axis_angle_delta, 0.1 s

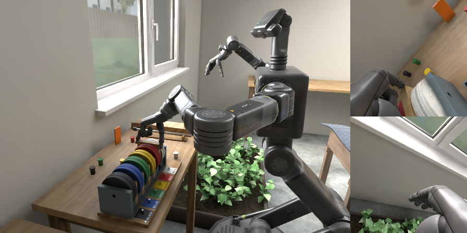R 330 -470 305, 0 0 -100, 91 -42 0, 96, tips 15 -12 123, 21 106 124, 4 106 125, -13 107 122, -28 104 102. L 474 273 137, 6 25 -97, -100 1 -6, 58, tips 15 2 124, 15 -98 126, 7 -45 63, -10 -43 56, -21 -38 54. Base. Camera 147 1033 534, 27 -91 -33, -96 -29 1

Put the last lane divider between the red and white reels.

right position: 0.0 0.0 0.0; rotation: 0.27 -0.96 -0.01 0.1
left position: 0.0 -0.1 -0.3; gripper: 4.3; thumb: 0.1 -2.9 0.0; index: 0.1 2.6 0.2; middle: 0.0 0.0 0.0; ring: 0.0 0.1 -0.1; little: 0.1 0.0 0.0
base: 0.0 0.0 0.0
